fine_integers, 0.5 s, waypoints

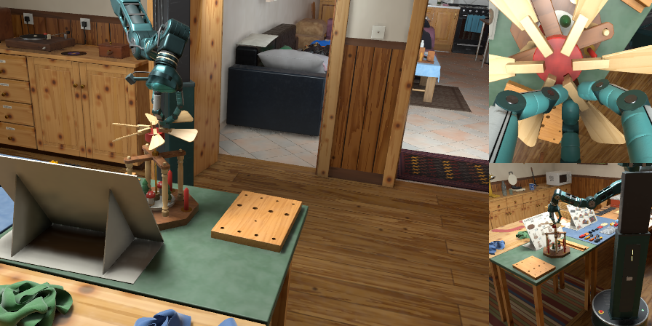R 86 579 1070, -2 -8 -100, -70 -71 7, 9, tips 0 -12 151, 15 9 153, -9 5 151. Base. Camera 473 1877 1502, -41 -83 -38, -90 43 5
8641,57912,107008,28332,-11641,121,926,0,-1154,15122,1484,857,15271,-876,506,15059,0,0,0

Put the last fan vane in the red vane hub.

8699,57890,106628,28330,-11652,127,2,0,-885,15002,650,337,14876,-498,292,14852,-1,-1,-3
